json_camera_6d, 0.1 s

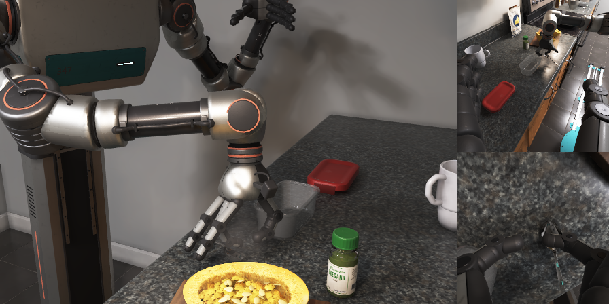R 34 162 846, 4 99 15, -88 10 -46, 20, tips 0 -20 129, 23 103 129, 0 18 131, -23 103 129. L 89 -343 1258, 5 59 -81, -100 5 -2, 126, tips 0 76 145, 23 -74 147, 0 -74 147, -23 -74 147. Base. Camera 1365, 1 -95 -32
{"right": {"position": [0.034, 0.162, 0.846], "rotation": [0.470, 0.116, -0.875, -0.882, 0.105, -0.460], "gripper": 0.020, "thumb": [0.000, -0.020, 0.129], "index": [0.023, 0.103, 0.129], "middle": [0.000, 0.018, 0.131], "ring": [-0.023, 0.103, 0.129]}, "left": {"position": [0.089, -0.343, 1.258], "rotation": [-0.030, -0.808, -0.588, -0.998, 0.054, -0.022], "gripper": 0.126, "thumb": [0.000, 0.076, 0.145], "index": [0.023, -0.074, 0.147], "middle": [0.000, -0.074, 0.147], "ring": [-0.023, -0.074, 0.147]}, "base": [0.000, 0.000, 0.000]}

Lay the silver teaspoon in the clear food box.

{"right": {"position": [0.008, 0.147, 0.858], "rotation": [0.530, 0.106, -0.842, -0.847, 0.124, -0.517], "gripper": 0.020, "thumb": [0.000, -0.020, 0.129], "index": [0.023, 0.103, 0.129], "middle": [0.000, 0.018, 0.131], "ring": [-0.023, 0.103, 0.129]}, "left": {"position": [0.089, -0.343, 1.258], "rotation": [-0.031, -0.808, -0.588, -0.998, 0.054, -0.022], "gripper": 0.126, "thumb": [0.000, 0.076, 0.145], "index": [0.023, -0.074, 0.147], "middle": [0.000, -0.074, 0.147], "ring": [-0.023, -0.074, 0.147]}, "base": [0.000, 0.000, 0.000]}
